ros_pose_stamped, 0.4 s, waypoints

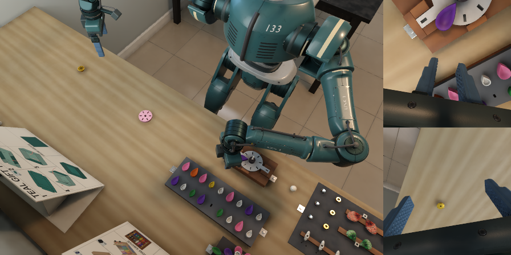R 360 -481 216, 1 0 -100, 76 65 1, 110. L 427 137 68, 0 0 -100, 71 70 0, 29. Base. Camera 806 255 962, -40 -29 -87, -59 81 1
right_pose: {position: {x: 0.3598, y: -0.4806, z: 0.2160}, orientation: {x: 0.420, y: 0.908, z: 0.001, w: 0.006}}
right_gripper: {position: 0.1100}
left_pose: {position: {x: 0.4272, y: 0.1370, z: 0.0680}, orientation: {x: 0.388, y: 0.922, z: -0.001, w: 0.001}}
left_gripper: {position: 0.0291}
base: {forward: 0.0000, left: 0.0000, turn_left: 0.000}

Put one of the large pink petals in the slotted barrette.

right_pose: {position: {x: 0.3594, y: -0.4806, z: 0.2161}, orientation: {x: 0.420, y: 0.908, z: 0.001, w: 0.006}}
left_pose: {position: {x: 0.5020, y: 0.1112, z: 0.0680}, orientation: {x: 0.103, y: 0.995, z: 0.000, w: -0.001}}
base: {forward: 0.0001, left: 0.0003, turn_left: 0.000}
